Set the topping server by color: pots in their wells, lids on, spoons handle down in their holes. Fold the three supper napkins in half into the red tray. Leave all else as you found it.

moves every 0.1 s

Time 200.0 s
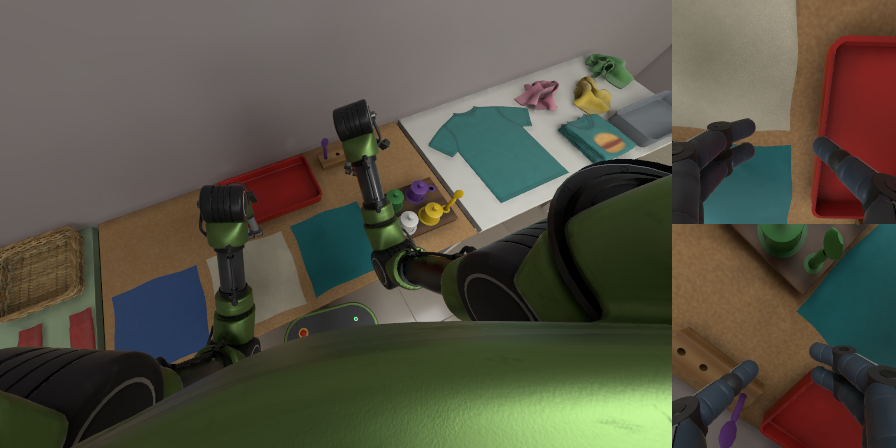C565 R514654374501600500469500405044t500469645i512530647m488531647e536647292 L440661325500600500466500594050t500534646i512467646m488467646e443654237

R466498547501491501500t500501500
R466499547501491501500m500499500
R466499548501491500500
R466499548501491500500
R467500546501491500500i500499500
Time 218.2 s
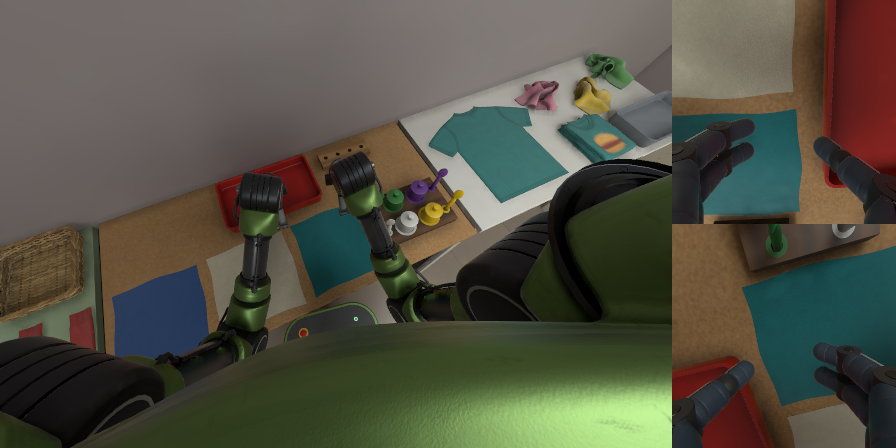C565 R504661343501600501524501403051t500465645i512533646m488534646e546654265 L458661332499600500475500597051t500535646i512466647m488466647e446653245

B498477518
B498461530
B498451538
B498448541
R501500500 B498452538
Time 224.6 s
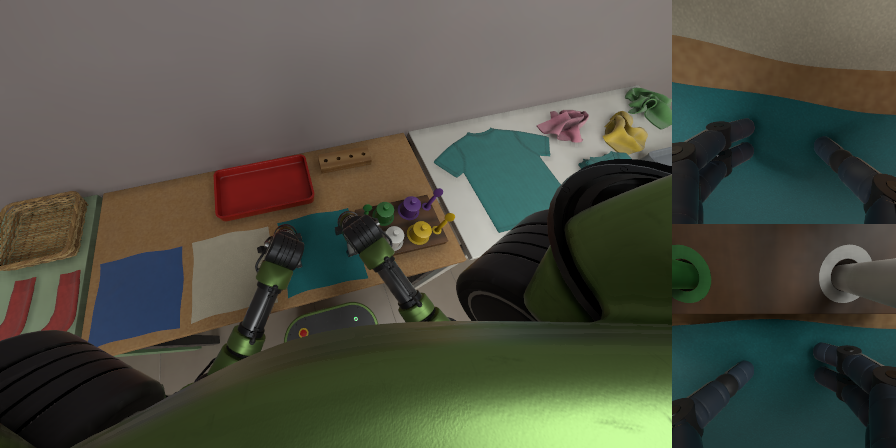C565 R509693324500600500532500405051t500465645i512533646m488533646e565648239 L464693313500600500473500596052t500535646i512466646m488467646e436651218

Ri500501501m500501501
R500503500 Lm500499500
Rt500500501i500501501 L500503500
R501502499t500503500i500498500m500498500 Lt500497499i500502500m500502500
Rt500509498i500493499m500493499 Lt500491498i500506499m500506499
Rt500515497i500489498m500489498 Lt500486497i500510498m500511498
R500502500t500514497i500489498m500489498 Lt500486497i500512498m500512498
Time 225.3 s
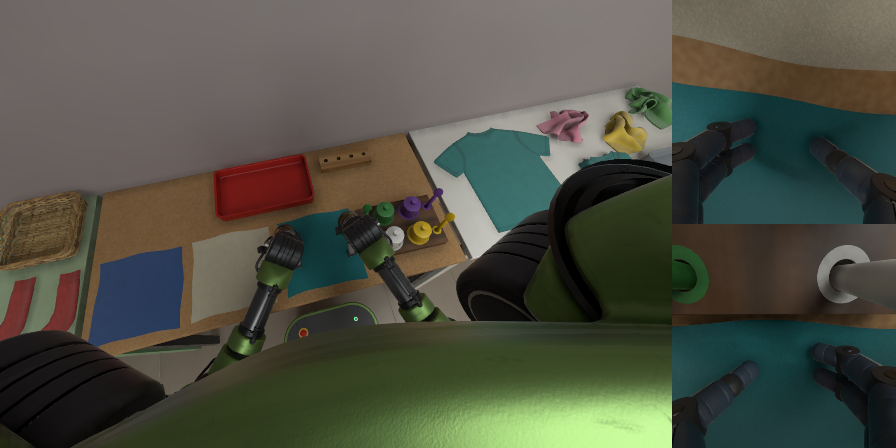C565 R510693324500600500532500405040t500473644i512530646m488530646e565648238 L464693313500600500473500596043t500528644i512468646m488469646e436651218

Rt500512497i500488498m500488498 Lt500486497i500515498m500514498
R500500500500500500500t500491503i500504502m500503502 L500500500500500500500t500508503i500500502m500496502
R500500500m500506502
Ri500508502m500508502 L500500500t500512503i500495502
Ri500506501m500508502 Lt500507501i500495502m500495501
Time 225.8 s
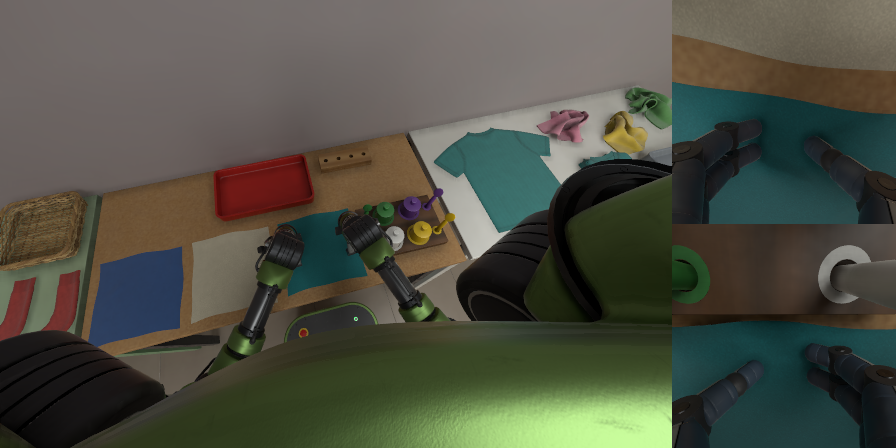C565 R509693324500600500532500405037t500473645i512527646m488528646e565648238 L464693313500600499473501596037t500527645i512473646m488473646e436651218

Rt500494501i500505501 Lt500506501i500495501m500496500
Rt500494501 Lt500505501m500496500
Ri500504500m500505501 Lt500504501i500494501
Rt500500499i500504501m500505501 Lm500499500
Rt500501500i500502501m500503501 Lt500503501i500497501
Rt500505499i500498500m500498500 Lt500498500i500502500m500502500
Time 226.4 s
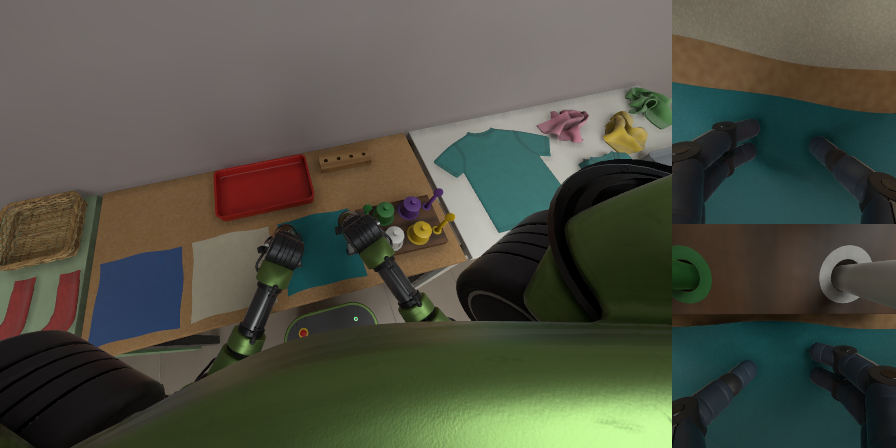C565 R509693324500600500532500405045t500468645i512530647m488530647e565648238 L464693313500600500473500596044t500530645i512471647m488469646e436651218

Rt500511497i500492498m500492498 Lt500492498i500506499m500506499
R501503499t500517495i500487497m500487497 L500503500t500487496i500510497m500510498
Lt500487497i500511498
R500502500t500493502i500504501m500503501 Lt500494499i500509499m500505499
Rt500488504m500507502 L499502500t500510503i500496502m500495502
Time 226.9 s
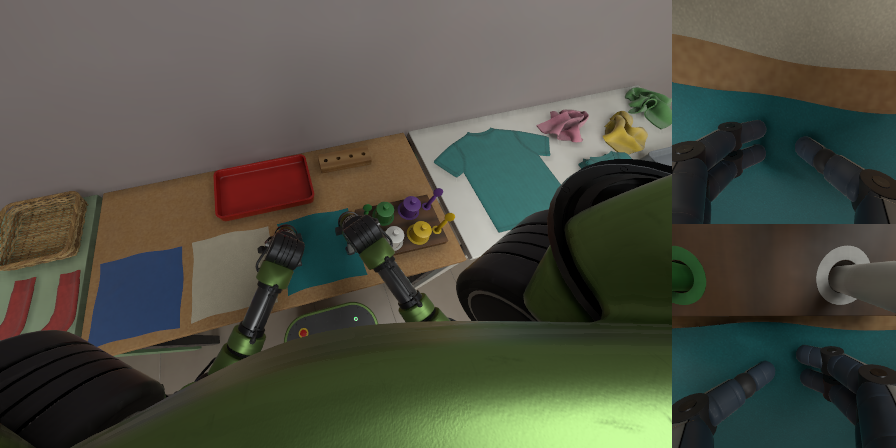C565 R510693324500600499532499405021t500482642i512519644m488521645e565648238 L464693313500600499473501596024t500518642i512476645m488478645e436651219

R500500500500500500500m500510503 L500500500i500494502m500494502
Ri500507502m500509503
Rt500496501i500505502m500509502 Li500494502m500496501
Rt500496501i500504502 Lt500505501i500494501
Ri500504501m500509501 Lt500505501i500494501m500497500
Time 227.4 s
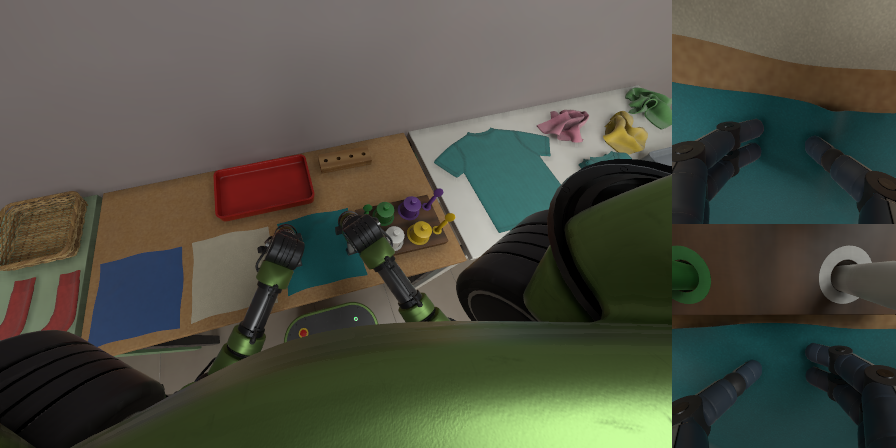C565 R510693324500600499532499405037t500472645i512527646m488527647e565648238 L464693313500600499473501596037t500527645i512474647m488473647e436651218

Rt500498501m500507501 L500501499t500504501m500498500
R500500499i500504501m500505501 L500499499
R500498499t500492501i500510501m500510501 L500497500499500500500t500510500i500490500m500495500
R500496500499500499500t500491500i500511501m500510501 L499496501t500510500i500490500
R500495502498500499500t500490500i500510500m500508500 L499495502498501499500i500494500m500495500
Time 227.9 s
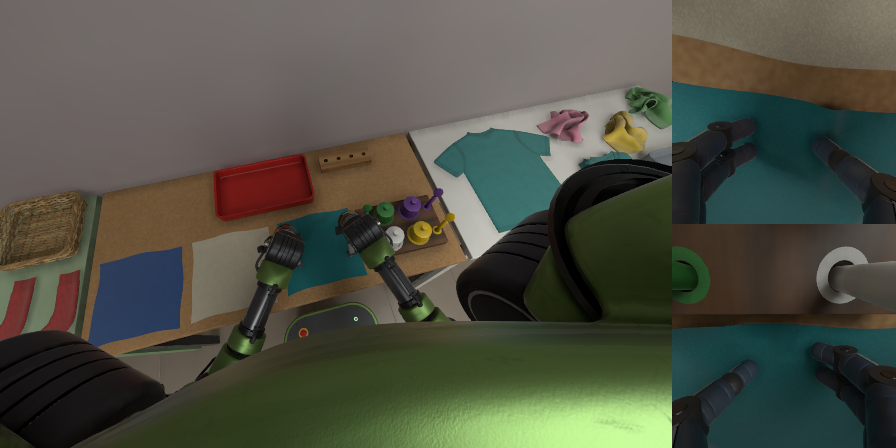C565 R510692324500600499532499405047t500469646i512531647m488534648e565648238 L464692313500600499473501596048t500533646i512467647m488470647e436651219

R499496503497501498500t500492499i500506499 L499496503497501499500t500505500i500496500m500493500
Rt500497499i500502499m500500499 L500497503497500499500t500502500i500499500
R499499501498500499500 Lm500496500
Rt500501500 L500500500
L500500499
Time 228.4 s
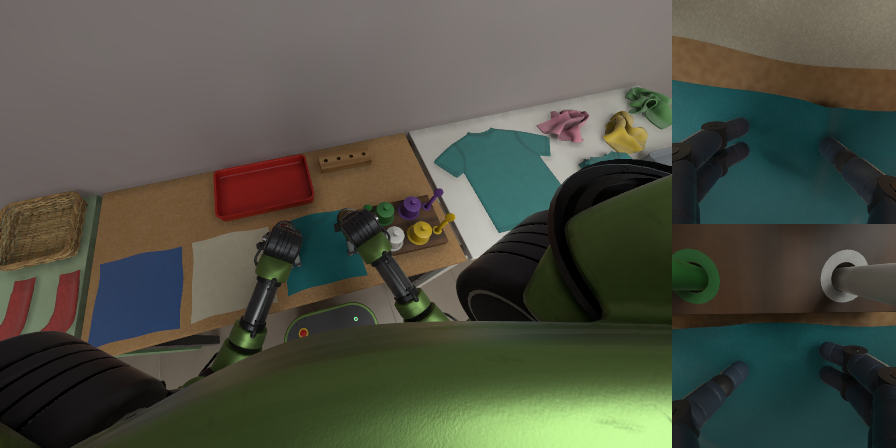C565 R509691324502600496531495405061t500461645i512538647m488538647e563649241 L464691314501600495474505596060t500539646i512462647m488462646e437651221

hold
hold
R500501500 L500500499
R499503503 L500503500
R499505504 L500505500
R499505503 L500506500
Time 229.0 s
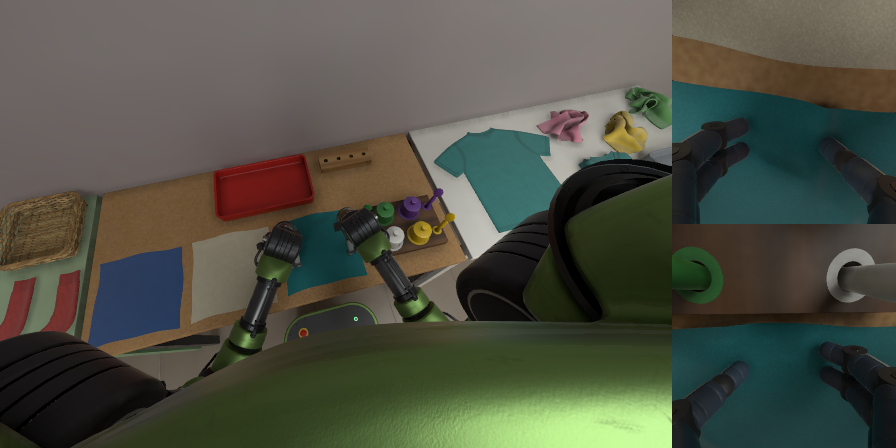C565 R509692325502600495532495405060t500461645i512538647m488538647e562650242 L464692314501600495474505596060t500539646i512462647m488462646e437651221

R500505501 L500505500
R500506500 L500505499
L500505499
R500505499t500498501
R500504499 L500504499
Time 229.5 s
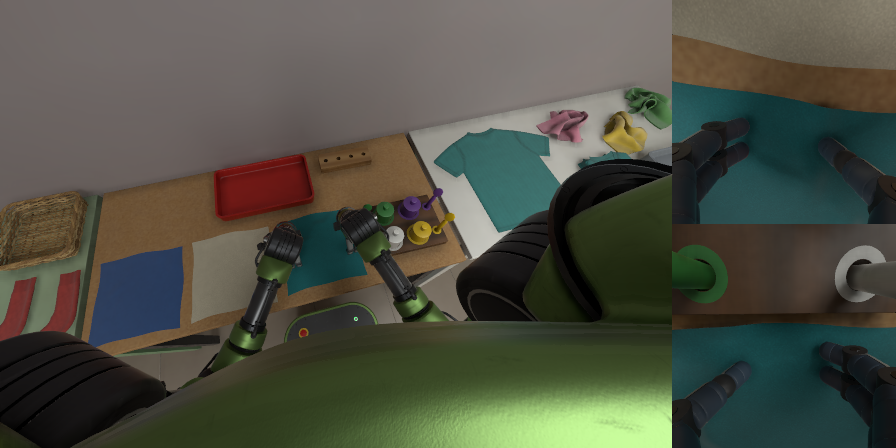C565 R509693327501600497531497405058t500463645i512538647m488538647e562650242 L464693315501600497473503596059t500539645i512462647m488462646e437651221

Rt500497501
hold
Rt500496501
L500503499
Rt500495501 Lt500501501
hold
R500504499 Lt500501501
Rt500495501
Rt500494501
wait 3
R500504500500500500500t500494500 L500504500499501500500
L500504500500501500500
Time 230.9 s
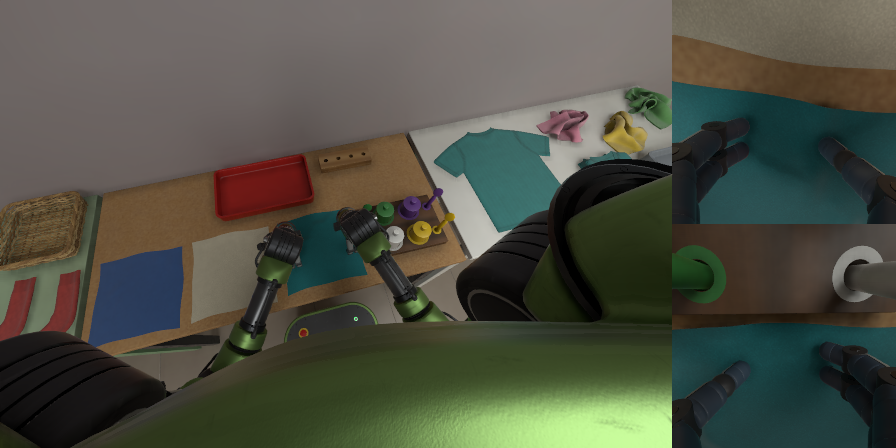C565 R509693326501600497531497405059t500462646i512538647m488538647e562650242 L464692315501600497474503596060t500539646i512462647m488462646e437651221

R500504500501500500500 L500504499501500500500
R500503500501500500500 L500504499501500500500t500502500
R500503500t500494501
Rt500495501
hold
R500504500t500502500i500497500m500497500
Rt500507499i500495500m500495500
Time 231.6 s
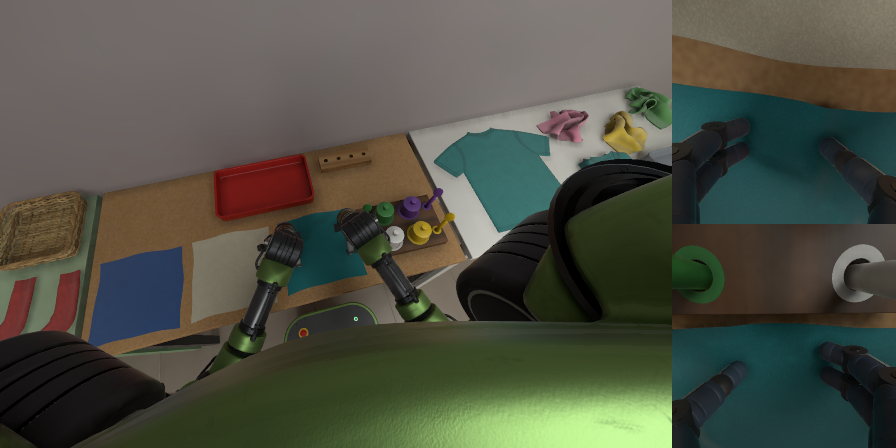C565 R509693326501600499531499405062t500459646i512538646m488538647e564649241 L464693315500600499474501596060t500539645i512462647m488462646e436651220

Rt500510498i500493499m500493499 L500504500t500502501i500499500
Rt500501500i500500501m500499500
Ri500501500
hold
Rt500495501m500500501
Rt500494501
Rt500499501i500499501m500499501 Lt500499500i500501500m500502500
Rt500504500i500495500m500495500 Lt500495500i500505500m500505500
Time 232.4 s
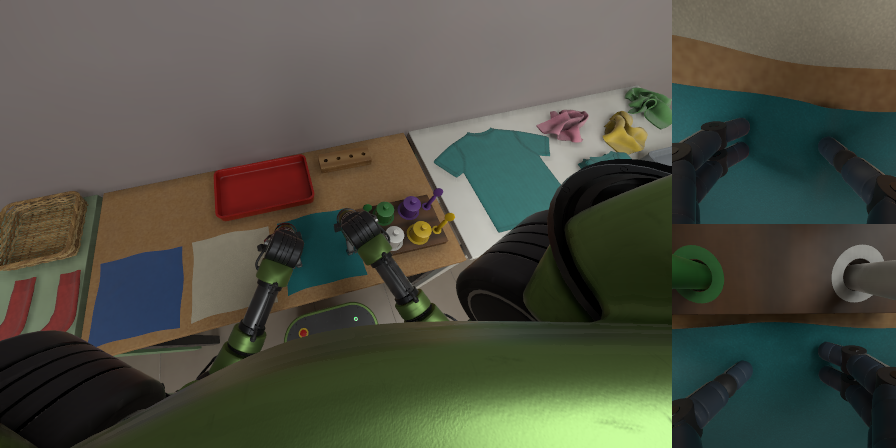C565 R509693326501600499531499405056t500464645i512537647m488538647e563649241 L464693315500600500474500596059t500539646i512462647m488463646e436651220

Ri500495500
Rt500505500 L500503500m500505500
R500503500i500495500m500499500 Lt500499500i500505500m500505500
Rt500505500i500495500 L500504499i500505500m500505500
Rt500501500i500495500 Li500505500m500505500
